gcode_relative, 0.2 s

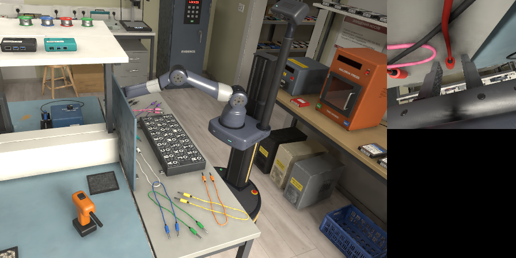R 528 -607 16, -8 -74 -67, 99 -12 1, 32. Base. Camera 1418 873 924, -65 -56 -52, -70 70 12

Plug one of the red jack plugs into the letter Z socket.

G91 G1 X-0.3 Y0.8 Z-0.1 A0.0 B0.2 C-0.1 S0.4
